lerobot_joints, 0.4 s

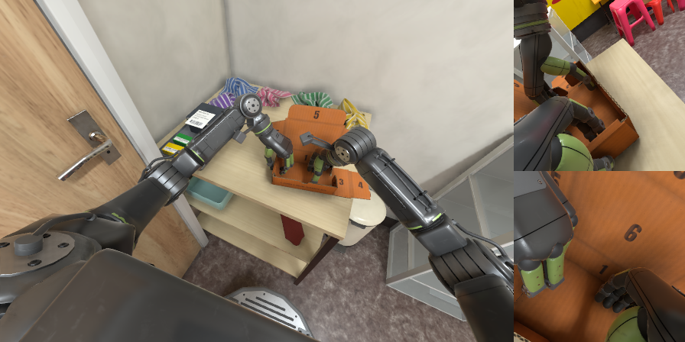R joints 54 17 -57 90 40 -83 50, 520 -6 825, -21 14 -97, 97 17 -19, 54, tips 15 12 124, 21 81 125, 4 81 125, -13 81 122, -27 84 109. L joints 48 22 -35 77 77 -92 -57, 506 109 829, -5 -1 -100, 2 100 -1, 17, tips 15 -32 125, 23 -66 125, 7 -62 125, -10 -41 64, -21 -39 58. Torso joints 371. Base. Camera 93 27 1334, 59 22 -78, 35 -94 0
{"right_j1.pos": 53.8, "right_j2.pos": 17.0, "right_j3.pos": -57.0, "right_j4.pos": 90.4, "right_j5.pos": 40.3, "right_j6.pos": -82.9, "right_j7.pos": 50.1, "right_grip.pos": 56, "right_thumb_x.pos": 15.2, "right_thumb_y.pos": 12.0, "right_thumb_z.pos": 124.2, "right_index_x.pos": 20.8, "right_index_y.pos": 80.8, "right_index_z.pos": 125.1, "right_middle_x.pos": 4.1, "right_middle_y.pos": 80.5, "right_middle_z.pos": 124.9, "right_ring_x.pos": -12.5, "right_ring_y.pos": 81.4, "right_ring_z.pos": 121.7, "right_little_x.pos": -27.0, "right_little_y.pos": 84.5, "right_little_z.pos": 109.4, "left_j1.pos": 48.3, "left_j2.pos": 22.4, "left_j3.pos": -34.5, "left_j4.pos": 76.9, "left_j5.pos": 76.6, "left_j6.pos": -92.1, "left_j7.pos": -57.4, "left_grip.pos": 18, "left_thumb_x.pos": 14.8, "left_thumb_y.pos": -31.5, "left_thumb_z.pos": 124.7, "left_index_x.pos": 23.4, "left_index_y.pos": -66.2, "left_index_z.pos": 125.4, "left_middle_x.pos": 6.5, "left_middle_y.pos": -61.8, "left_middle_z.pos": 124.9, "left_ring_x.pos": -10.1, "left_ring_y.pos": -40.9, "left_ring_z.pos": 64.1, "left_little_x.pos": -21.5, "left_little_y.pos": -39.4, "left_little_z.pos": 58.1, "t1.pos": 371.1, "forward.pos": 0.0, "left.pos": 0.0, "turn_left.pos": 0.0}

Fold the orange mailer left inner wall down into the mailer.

{"right_j1.pos": 53.3, "right_j2.pos": 16.8, "right_j3.pos": -57.1, "right_j4.pos": 89.4, "right_j5.pos": 41.1, "right_j6.pos": -82.8, "right_j7.pos": 49.7, "right_grip.pos": 59, "right_thumb_x.pos": 15.3, "right_thumb_y.pos": 11.8, "right_thumb_z.pos": 124.3, "right_index_x.pos": 20.8, "right_index_y.pos": 81.0, "right_index_z.pos": 125.1, "right_middle_x.pos": 3.1, "right_middle_y.pos": 84.7, "right_middle_z.pos": 126.9, "right_ring_x.pos": -12.5, "right_ring_y.pos": 83.4, "right_ring_z.pos": 122.7, "right_little_x.pos": -27.1, "right_little_y.pos": 84.5, "right_little_z.pos": 109.4, "left_j1.pos": 43.6, "left_j2.pos": 24.9, "left_j3.pos": -33.4, "left_j4.pos": 85.4, "left_j5.pos": 71.4, "left_j6.pos": -87.3, "left_j7.pos": -44.1, "left_grip.pos": 0, "left_thumb_x.pos": 16.9, "left_thumb_y.pos": -45.1, "left_thumb_z.pos": 120.8, "left_index_x.pos": 23.0, "left_index_y.pos": -60.2, "left_index_z.pos": 124.0, "left_middle_x.pos": 5.6, "left_middle_y.pos": -55.2, "left_middle_z.pos": 122.5, "left_ring_x.pos": -10.1, "left_ring_y.pos": -42.4, "left_ring_z.pos": 58.6, "left_little_x.pos": -20.7, "left_little_y.pos": -40.5, "left_little_z.pos": 55.1, "t1.pos": 370.8, "forward.pos": 0.0, "left.pos": -0.1, "turn_left.pos": 0.0}
